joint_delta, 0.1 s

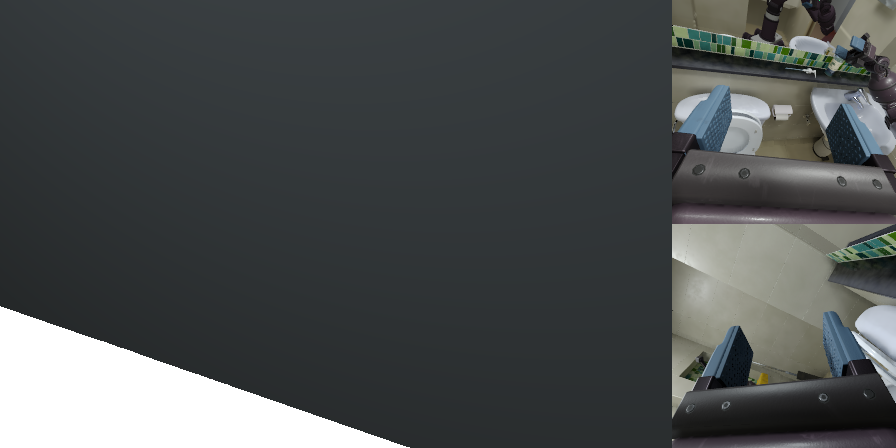R joints -4 61 44 124 -70 30 26, 521 -462 286, 87 48 12, 38 -46 -80, 70. L joints 68 45 -2 134 -105 71 31, 519 84 383, 47 -87 -17, -86 -49 14, 94. Torso joints 189. Camera 1535 -676 911, -80 24 -55, 32 95 -5

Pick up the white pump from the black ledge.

R503528429490412373631500 L498499500500500499499500
